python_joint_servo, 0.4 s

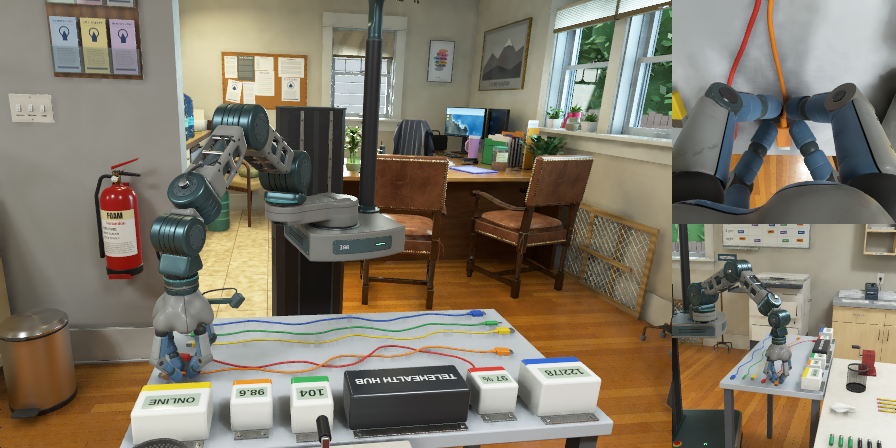R joints 76 -36 54 80 0 46 18, 460 -458 16, 0 0 -100, 53 -85 0, 19, tips 0 -17 154, 15 0 153, 0 21 156, -23 0 156. Torso joints 575. Base. Camera 1267 -503 509, -89 37 -26, 38 92 3
arm.servo_j([1.321, -0.632, 0.949, 1.388, 0.005, 0.803, 0.320])
arm.gripper.move(0.019)
arm.move_thumb(0.000, -0.017, 0.154)
arm.move_index(0.015, 0.000, 0.153)
arm.move_middle(0.000, 0.021, 0.156)
arm.move_ring(-0.023, 0.000, 0.156)
torso.move(0.575)
base.move(0.000, 0.000, 0.000)

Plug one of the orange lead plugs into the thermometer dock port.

arm.servo_j([1.321, -0.632, 0.937, 1.394, 0.002, 0.813, 0.321])
arm.gripper.move(0.001)
arm.move_thumb(0.000, -0.015, 0.153)
arm.move_index(0.010, 0.000, 0.151)
arm.move_middle(0.000, 0.008, 0.150)
arm.move_ring(-0.011, 0.000, 0.151)
